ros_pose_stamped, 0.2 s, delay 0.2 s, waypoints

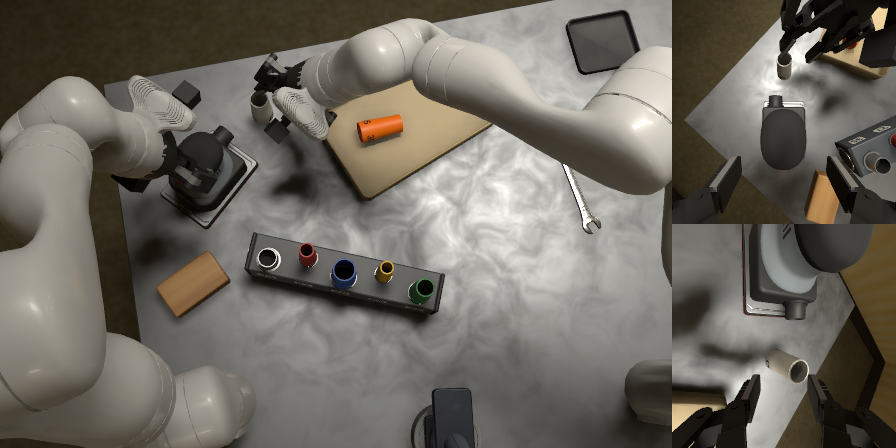R 514 239 88, 17 50 -85, 54 68 50, 51. L 399 370 176, 21 -16 -97, -62 -79 0, 85. Camera 106 165 1092, 21 -1 -98, -3 -100 0
right_pose: {position: {x: 0.5143, y: 0.2393, z: 0.0881}, orientation: {x: 0.295, y: 0.915, z: 0.274, w: 0.006}}
right_gripper: {position: 0.0512}
left_pose: {position: {x: 0.3989, y: 0.3698, z: 0.1761}, orientation: {x: 0.937, y: -0.323, z: 0.125, w: 0.041}}
left_gripper: {position: 0.0854}

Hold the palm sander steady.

right_pose: {position: {x: 0.5035, y: 0.2389, z: 0.0842}, orientation: {x: 0.105, y: 0.944, z: 0.284, w: 0.132}}
left_pose: {position: {x: 0.3992, y: 0.3695, z: 0.1762}, orientation: {x: 0.939, y: -0.318, z: 0.125, w: 0.044}}
